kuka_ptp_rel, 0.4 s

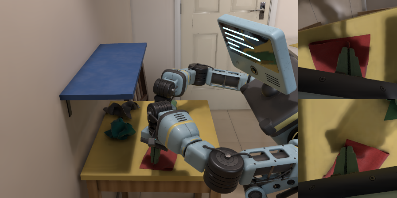R joints 137 20 -85 84 -90 95 -52, 611 -73 27, 11 1 -99, -89 -44 -10, 2. L joints 136 26 -83 85 88 -96 123, 625 126 26, 12 0 -99, 89 -44 10, 2. Torso joints 176. Base. Camera 563 1013 715, 7 -90 -44, -100 -6 -5

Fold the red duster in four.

R: PTP_REL {A1 -0.20, A2 0.27, A3 -0.05, A4 0.81, A5 -0.10, A6 -0.14, A7 0.53}
R: GRIP(2.8)
L: PTP_REL {A1 -0.16, A2 -1.11, A3 -0.10, A4 -2.42, A5 -0.89, A6 0.51, A7 -0.91}
L: GRIP(3.2)
